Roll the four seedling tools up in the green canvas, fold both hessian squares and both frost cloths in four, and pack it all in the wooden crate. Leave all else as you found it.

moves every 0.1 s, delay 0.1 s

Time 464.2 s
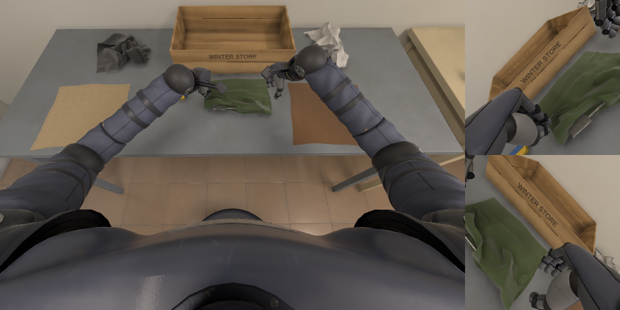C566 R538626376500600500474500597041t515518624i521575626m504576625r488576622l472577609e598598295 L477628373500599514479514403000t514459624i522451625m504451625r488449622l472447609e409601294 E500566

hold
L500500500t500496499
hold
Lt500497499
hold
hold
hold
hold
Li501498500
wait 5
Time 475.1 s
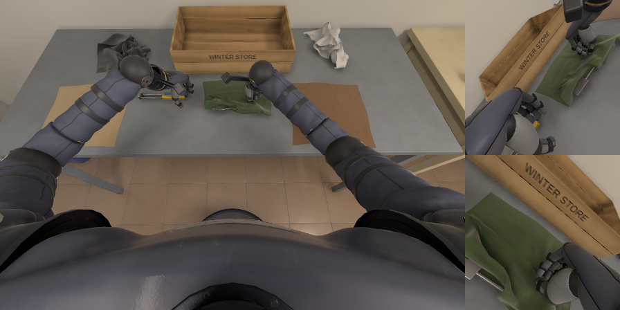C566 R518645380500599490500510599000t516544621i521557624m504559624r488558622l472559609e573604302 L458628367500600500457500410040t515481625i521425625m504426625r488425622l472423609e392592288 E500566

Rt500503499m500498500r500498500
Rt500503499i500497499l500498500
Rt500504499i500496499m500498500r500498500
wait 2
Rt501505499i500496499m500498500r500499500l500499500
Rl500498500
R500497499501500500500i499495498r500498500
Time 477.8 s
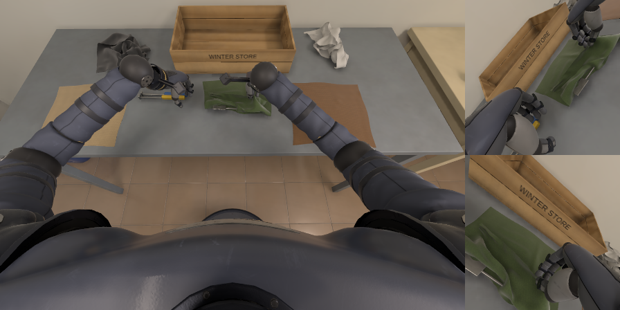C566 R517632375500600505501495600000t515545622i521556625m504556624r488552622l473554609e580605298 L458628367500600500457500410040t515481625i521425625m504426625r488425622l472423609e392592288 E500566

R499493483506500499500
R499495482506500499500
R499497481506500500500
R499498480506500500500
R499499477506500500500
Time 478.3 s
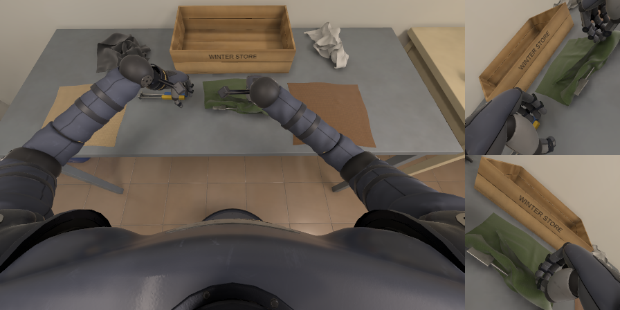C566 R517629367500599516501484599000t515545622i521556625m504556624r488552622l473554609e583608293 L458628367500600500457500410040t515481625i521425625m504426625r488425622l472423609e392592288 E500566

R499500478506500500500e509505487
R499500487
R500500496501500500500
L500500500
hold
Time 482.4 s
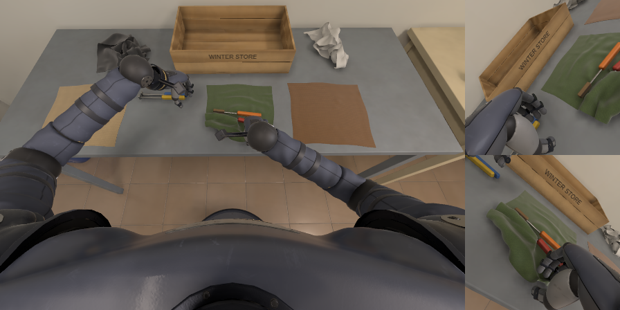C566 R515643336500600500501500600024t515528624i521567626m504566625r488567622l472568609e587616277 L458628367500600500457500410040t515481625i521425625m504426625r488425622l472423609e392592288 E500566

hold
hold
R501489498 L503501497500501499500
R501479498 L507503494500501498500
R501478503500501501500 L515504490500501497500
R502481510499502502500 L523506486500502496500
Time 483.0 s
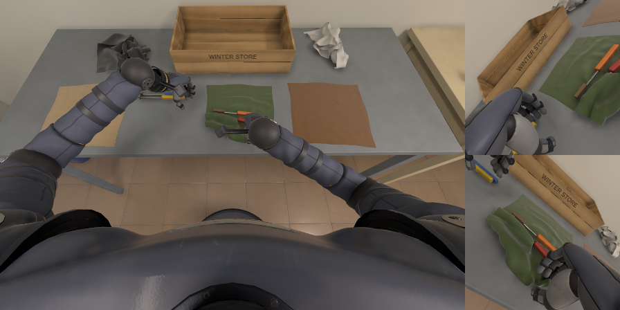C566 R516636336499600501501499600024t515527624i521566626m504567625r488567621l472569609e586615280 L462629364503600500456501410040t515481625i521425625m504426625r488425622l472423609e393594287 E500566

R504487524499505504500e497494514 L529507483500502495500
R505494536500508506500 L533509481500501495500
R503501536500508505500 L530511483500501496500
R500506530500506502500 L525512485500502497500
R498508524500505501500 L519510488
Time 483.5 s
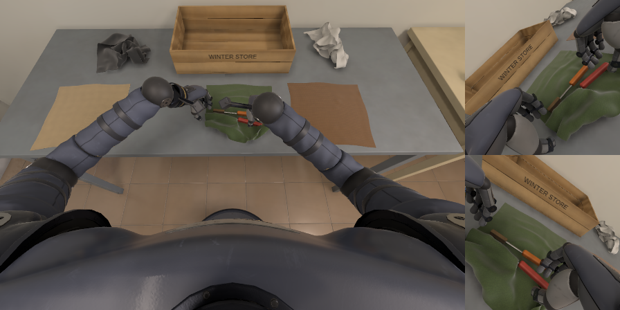C566 R517634352492600500513501599024t515527624i521566626m504567625r488567621l472569609e582613286 L478634355511599500453505412040t515481625i521425625m504426625r488425622l472423609e398601285 E500566

R498508516 L512508492500501498500
R500504508501502500500 L506505496
R500501503501501500500 L502502498500500500500
R500500500
L500500500
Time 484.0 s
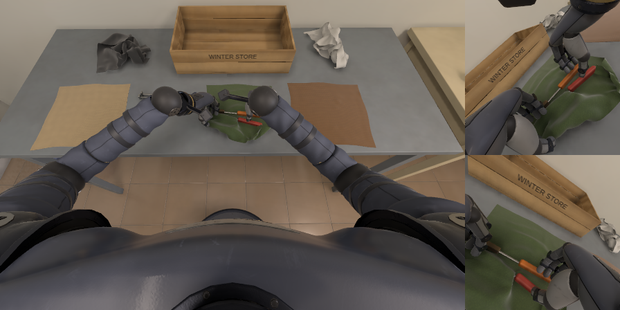C566 R516636357491600500516501599024t515527624i521566626m504567625r488567621l472569609e580613288 L482636353512599500453506412040t515481625i521425625m504426625r488425622l472423609e400603284 E500566

hold
hold
R499507498 L501507499499501500500e499498501
R497514497500501500500 L501515498497502500500
R497517497 L501517497497502500500
R497515497500501500500 L502516497497502500500
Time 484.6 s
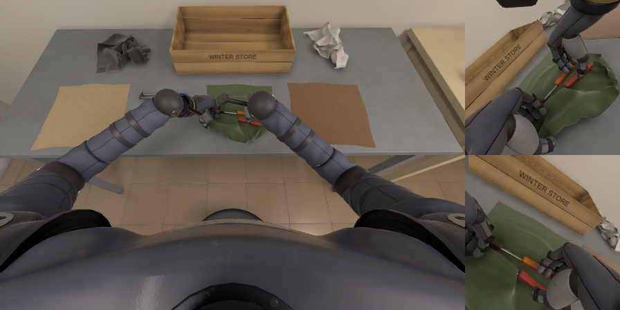C566 R515642356491600500517501599024t515527624i521566626m504566625r488567621l472569609e579615285 L482642352512599497451503413040t515481625i521425625m504426625r488425622l472423609e400603284 E500566

R498509498 L501510498
hold
hold
hold
hold
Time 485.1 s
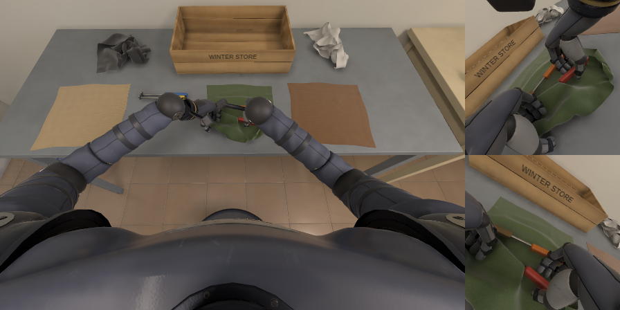C566 R515644355491600500518501598024t515527624i521566626m504566625r488567621l472569609e579615284 L482644351512599495450502413040t515481625i521425625m504426625r488425622l472423609e401603283 E500566

Rt500504500i500495500m500496500r500496500l501495500 Lt500495500i500504500m500504500r500505500l500506500
Rt500505500i500494500m500495500r500495500 Li500505500m500505500r500506500
Ri500494500m500495500r500495500l500495500 Lt500495500i500505500m500505500r500506500l500506500
Rt500504500i500496500m500495500r500496500l500496500 Lt500495500i500505500m500505500r500506500l500506500
Rt500501500r500497500 Lt500495500i500505500m500505500r500506500l500506500
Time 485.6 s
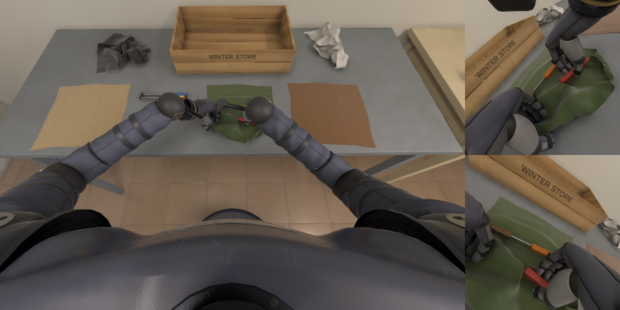C566 R515644355491600500518501598014t515531624i521561626m504561625r488561622l472563609e579615284 L482644351512599495450502413030t515476625i521431625m504431625r488431622l472429609e401603283 E500566

Rt500506498i500495498m500499499r500493500l500494500 Lt500495500i500505500m500505500r500506500l501505500
Rt501513496i499491497m500498499l500494500 Lt500495500i500505500m500505500r500506500l501505500
Rt501518494i499489496m500496498 Lt500495500i500505500m500505500r500506500l500504500
Rr500497499 Lt500495500i500505500m500506500r500506500l500504500
Rm500497499r500496499 Lt500495500i500505500m500506500r500506499l500504500
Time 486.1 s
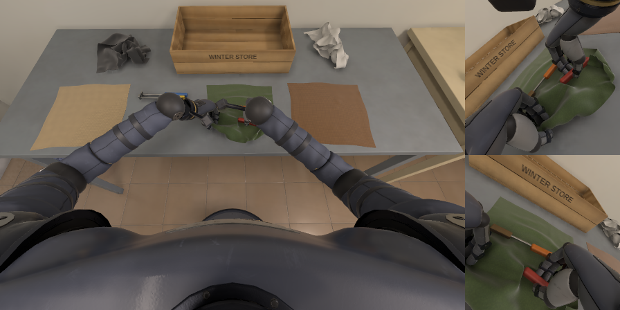C566 R515644355491600500518501598010t515533624i521559625m504558624r487556622l472555609e579615284 L482644351512599495450502413012t515467625i521440626m504440626r488442622l472438609e401603283 E500566

Lt500495500i500506500m500506500r500506499l500504500
Lt500495500i500506500m500506500r500506500l500504500
Lt500494500i500506500m500506500l500504500
Lt500494499i500507499m500507499r500505500l500504500
Lt500493499i500508498m500507499l500504500
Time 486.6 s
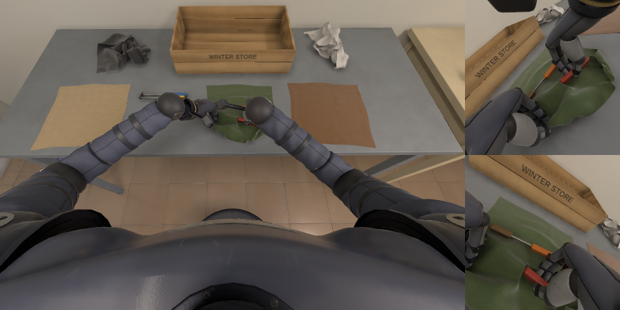C566 R515644355491600500517501598010t515533624i521559625m504558625r487555622l472555609e579615284 L482644351512599495450502413000t515461625i521446626m504448626r488450622l472444609e401603283 E500566

Lt500493499l500504500
Lt500492497i500506498m500502498l500505500
Lt501485495i499509497m500504497
Lt502479492i498513495m501506497
Lt502479492
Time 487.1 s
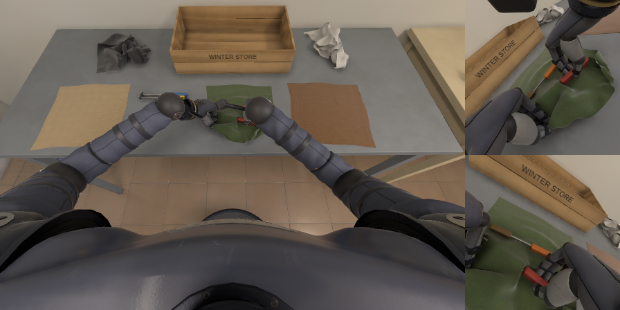C566 R515644355491600500517501598010t515533624i521559625m504558625r487555622l472555609e579615284 L482644351512599495450502413000t515460625i521448626m504450626r487453622l472451609e401603283 E500566

Lm501506497
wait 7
Rr501496498
hold
hold
hold
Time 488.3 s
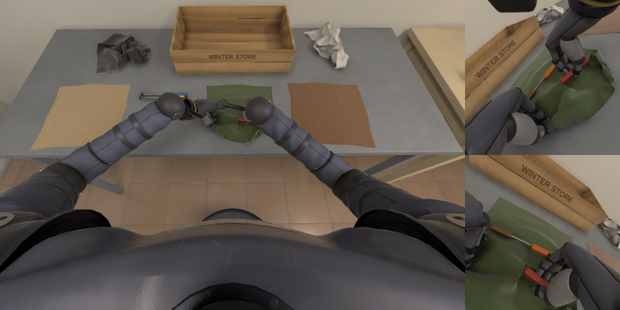C566 R515644355491600500517501598010t515533624i521559625m504558625r487555622l472555609e579615284 L482644351512599495450502413000t514460625i520447626m504450626r487453622l472451609e401603283 E500566

hold
R500500500500500499500
R501498500500500496500 L500501500
R503496500500500493500 L500502500
R505495499500500493500
R507495498500501494500
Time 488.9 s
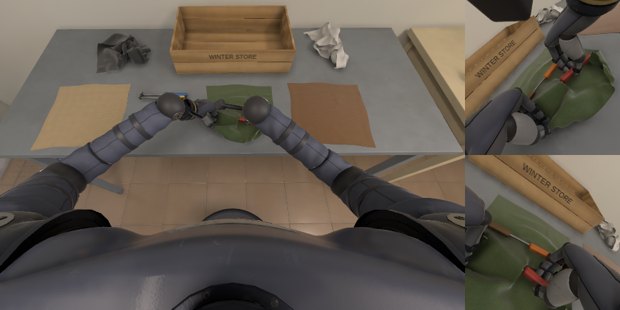C566 R516643355498600501517500598010t516533624i521559625m504558625r487555622l472555609e578615286 L482644351512599495450502413000t514460625i520447626m504450626r487453622l472451609e401603284 E500566

R509496498499501494500e504496506
R510497498499500495500
R511498499500500497500
R510498498500500497500
R511498498
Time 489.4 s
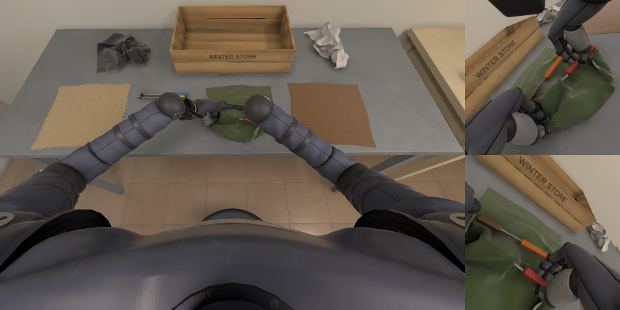C566 R522640354507600500518498598010t515533624i521559625m504558625r487555622l472555609e581613288 L482644351512599495450502413000t514460625i520447626m504450626r487453622l472451609e401603284 E500566

R511498498500500498500
R512498497
R512498498500500498500
R512499498
R511500498
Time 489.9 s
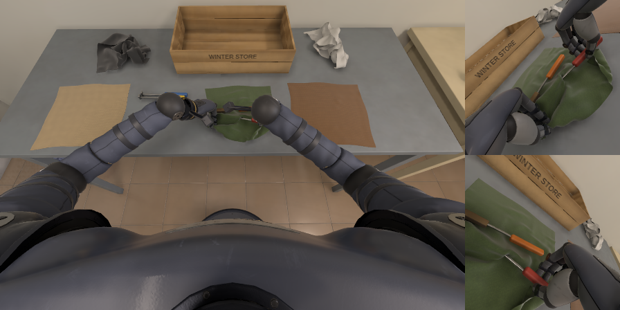C566 R528639353510599500517498598010t516533624i521559625m504558625r487555622l472555609e586612286 L482644351512599495450502413000t514460625i520447626m504450626r487453622l472451609e401603284 E500566

R510500498 Li500514495
R508500499
R504500500
Lt502479492
R500500500
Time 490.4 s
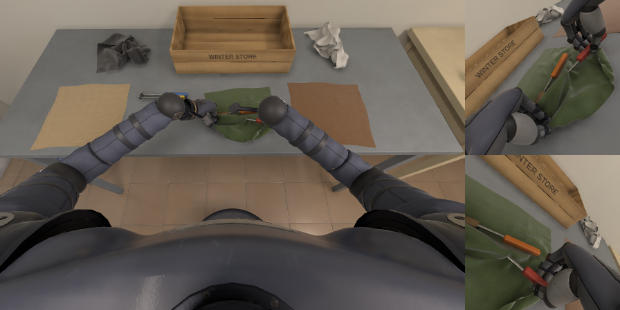C566 R532640352510599500518498598010t516533624i521559625m504558625r487555622l472555609e588612284 L482644351512599495450502413000t515460625i522448626m504450626r487453622l472451609e401603284 E500566

hold
hold
R503499499
R506499499
R508498498
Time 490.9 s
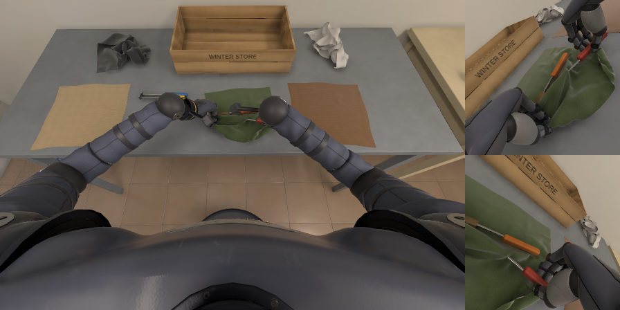C566 R533639352510599500518498598010t516533624i521559625m504558625r487555622l472555609e589612284 L482644351512599495450502413000t515460625i522448626m504450626r487453622l472451609e401603284 E500566

R510497498500500499500
R512497498
R512497497
R511497497500500499500
R512498498
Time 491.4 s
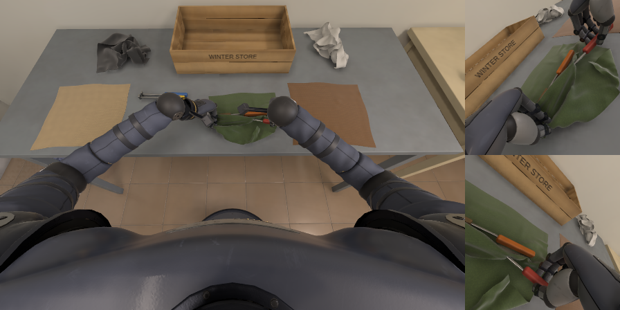C566 R539638351511599500518498598010t516533624i521559625m504558625r487555622l472555609e593611282 L482644351512599495450502413000t515460625i522448626m504450626r487453622l472451609e401603283 E500566

R511498498e511495498
R512497497
R512497497500500499500
R511498497
R511497498
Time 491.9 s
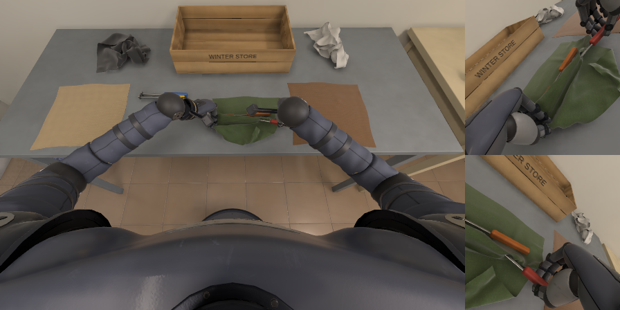C566 R546636349513599500518497598010t516533624i521559625m504558625r487555622l472555609e600608280 L482644351512599495450502413000t515460625i522448626m504450626r487453622l472451609e401603284 E500566

R511497498
R511497498500500499500
R510498498
R508499498
R506499499
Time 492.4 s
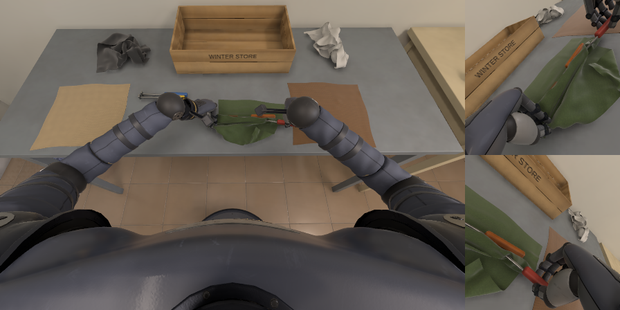C566 R551635348514599500517497598010t516533624i521559625m504558625r487555622l472555609e604606278 L482644351512599495450502413000t515460625i522448626m504450626r487453622l472451609e401603284 E500566

hold
hold
hold
hold
hold
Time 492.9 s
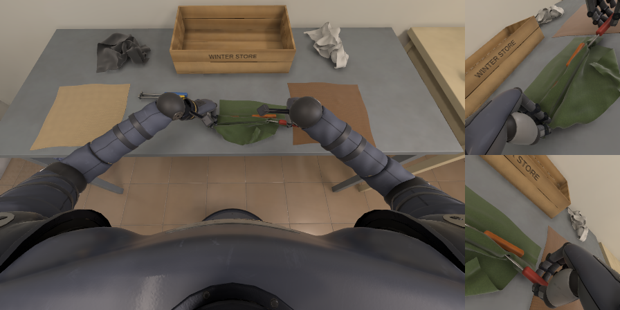C566 R552635348514599500517497598010t516533624i521559625m504558625r487555622l472555609e605606277 L482644351512599495450502413000t515460625i522448626m504450626r487453622l472451609e401603284 E500566

hold
hold
hold
R503498499
R506495499
R510493498
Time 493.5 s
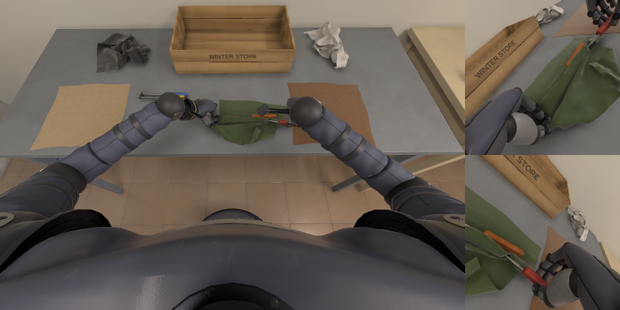C566 R552635348514599500517497598010t516533624i521559625m504558625r487555622l472555609e605606277 L482644351512599495450502413000t515460625i522448626m504450626r487453622l472451609e401603284 E500566

R512491498
R513491498
R512491498
R511492498
R509493498
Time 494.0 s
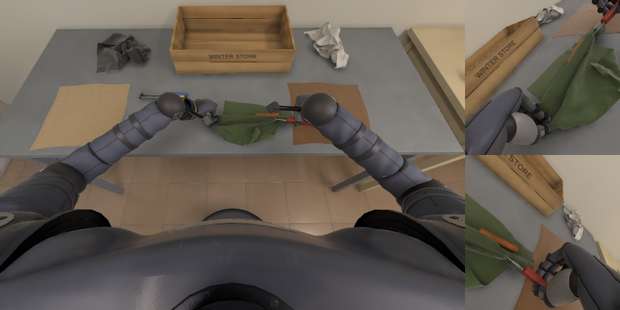C566 R559630347514599500517497598010t516533624i521559625m504558625r487555622l472555609e611602274 L482644351512599495450502413000t515460625i522448626m504450626r487453622l472451609e401603284 E500566

R508494499
R506496499
R503498499i499489497r500498499
hold
hold
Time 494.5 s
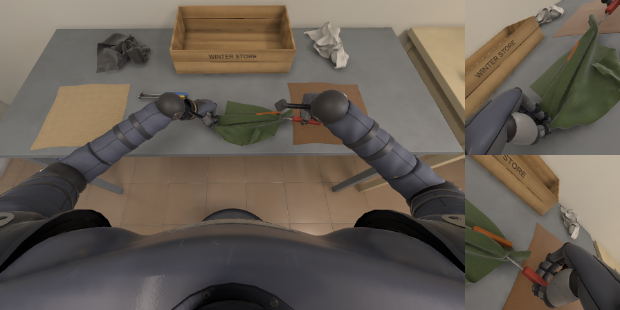C566 R562628346514599500517497598010t516533624i521559626m504558625r487555622l472555609e613600273 L482644351512599495450502413000t515460625i522448626m504450626r487453622l472451609e401603284 E500566

hold
Rt499514495i500490496
Rt499513496m500498499
R502499501t499512497i500491497r501499500
R505499500t499513496
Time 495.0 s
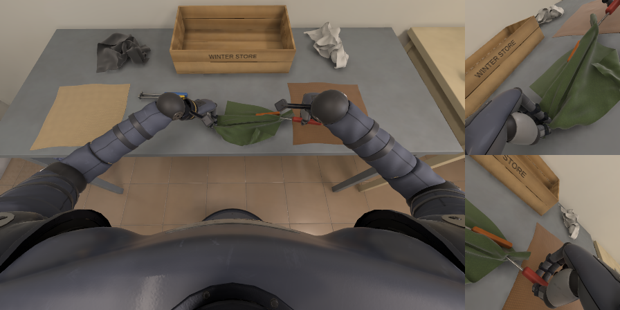C566 R562628346514599500517497598010t516533624i521559626m504558624r487555622l472555609e613600273 L482644351512599495450502413000t515460625i522448626m504450626r487453622l472451609e401603284 E500566

R510498500t499515495
R513498500t499514496r500497499
R515497500t499513496
R516497500e513488493
R516497500t500512496i500492497m500499499
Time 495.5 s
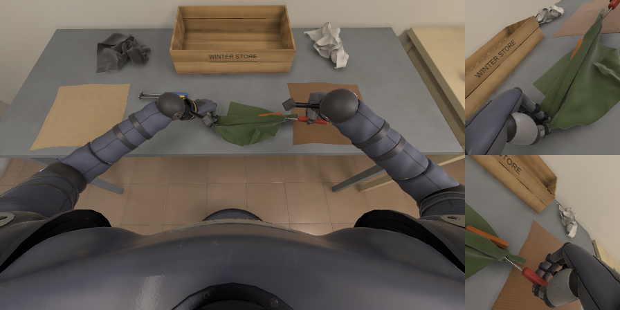C566 R568626346514599500517497598010t516533624i521559626m504558625r487555622l472555609e618596270 L482644351512599495450502413000t515460625i522448626m504450626r487453622l472451609e401603284 E500566

R515498500m500499500
R514498500t499511497
R514497500t500514496i499491497m501498500
R512497500t500515495
R509498500
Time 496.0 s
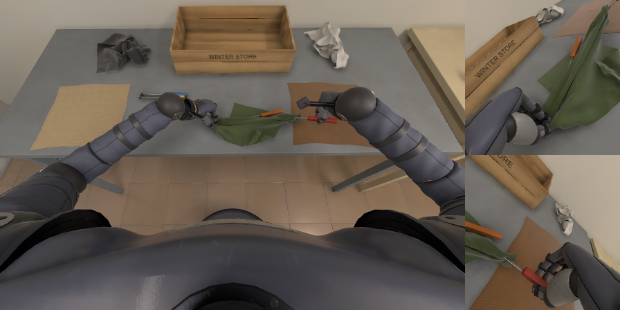C566 R576625346514599500517497598010t516533624i521559626m504558625r487555622l472555609e623591266 L482644351512599495450502413000t515460625i522448626m504450626r487453622l472451609e401603284 E500566

R505500500t500513496
Ri499491497
R500500500t499512496
Rt499511497i500492497
hold
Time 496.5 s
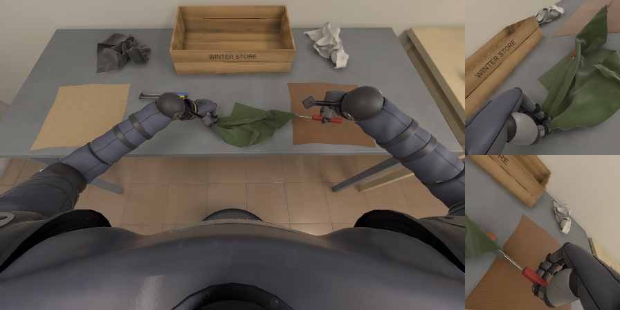C566 R578625346514599500518497598010t516533624i521559626m505558625r487555622l472555609e624590265 L482644351512599495450502413000t515460625i522448626m504450626r487453622l472451609e401603284 E500566

hold
hold
hold
hold
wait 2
R506501500500500501500t500512496i499493498m500499499
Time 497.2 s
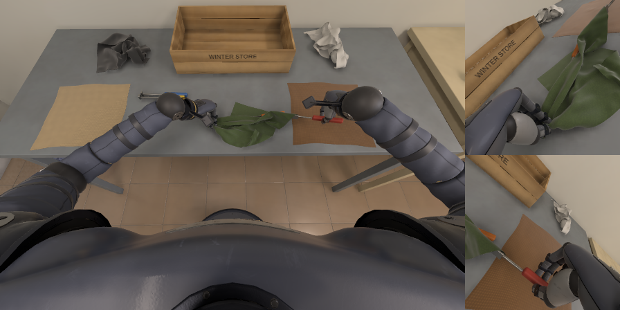C566 R578625346514599500518497598010t516532624i522558625m505558625r487555622l472555609e624590265 L482644351512599495450502413000t515460625i522448626m504450626r487453622l472451609e401603284 E500566

R512502500500500502500
R518503501500500504500
R522504502500500505500t501513496i499491497
R523504502500500504500t501515496i499490497m500498499
R522504504500500504500t501515495
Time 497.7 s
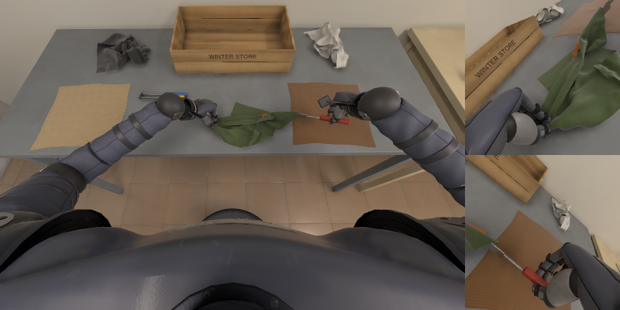C566 R588627347507600500518499598010t516533624i521559626m505558625r487555622l472555609e630583259 L482644351512599495450502413000t515460625i522448626m504450626r487453622l472451609e401603284 E500566

R521504508500500504500
R520504513500499503500t500513495
R517504518500498502500t500512496i500490496
R514504521500498502500t500511497
R510503518500499502500t500513496
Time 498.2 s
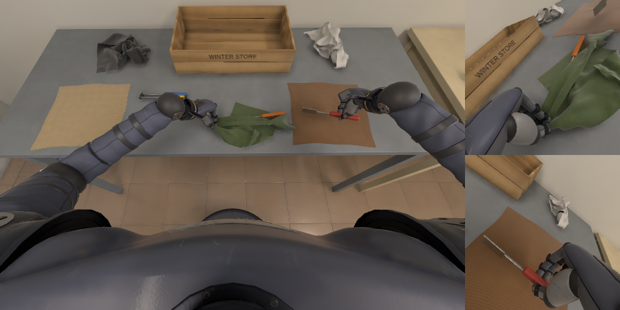C566 R597629354502600500516500599010t516533624i521559626m504558625r487555622l472555609e632580258 L482644351512599495450502413000t515460625i522448626m504450626r487453622l472451609e401603284 E500566

R506502513501499501500t500516495i500490496
R503501507t501518494i500490496m500498499
Ri499489496
R500499500500500500500m500497499r501497499
hold
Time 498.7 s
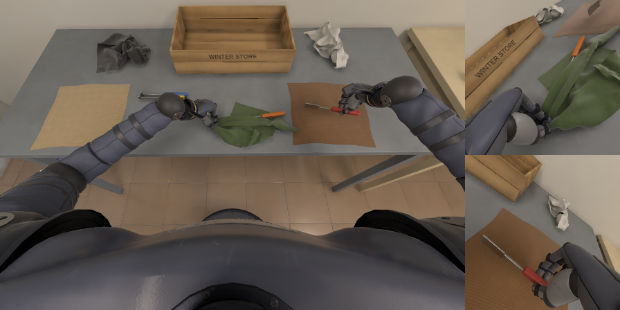C566 R599630358500600500514500599010t516533624i521559625m504558624r487555622l472555609e630582261 L482644351512599495450502413000t515460625i522448626m504450626r487453622l472451609e401603284 E500566

hold
R501500512501500500500
R502500525502499501500
R503501537502498501500
R504501545503498501500
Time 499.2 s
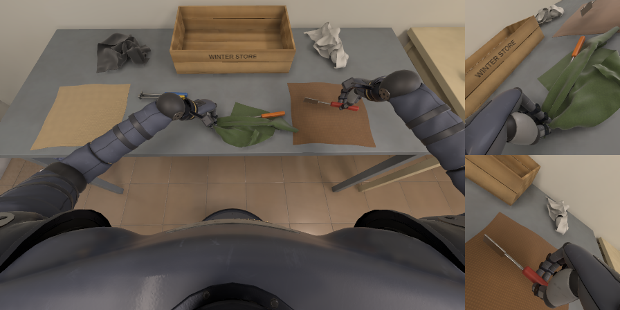C566 R600630368499600502513498599010t517533624i520559625m504558625r488554622l472555609e626586268 L482644351512599495450502413000t515460625i522448626m504450626r487453622l472451609e401603284 E500566

R504500549504498502500
R504501548504497502500
R503502547505497501500 L500501500
R502503546505498501500
R502505544505498501500
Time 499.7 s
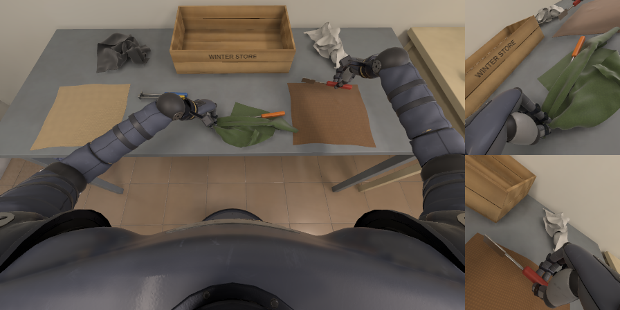C566 R602631395495599509508492599010t517533624i520559625m504558625r488554622l472555609e613590287 L482644351512599495450502413000t515460625i522448626m504450626r487453622l472451609e401603284 E500566

R502509541505497502500
R501515536505497502500
R501518530504498501500
R501518519503499501500
R501515509502500501500
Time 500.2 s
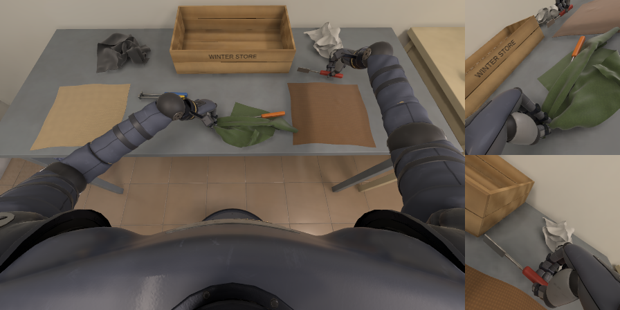C566 R602638412491599515504486599010t517533624i520559625m504558625r488554622l472555609e601588301 L482644351512599495450502413000t515460625i522448626m504450626r487453622l472451609e401603283 E500566

R501512503501500501500
R500508501
R500504501
hold
hold
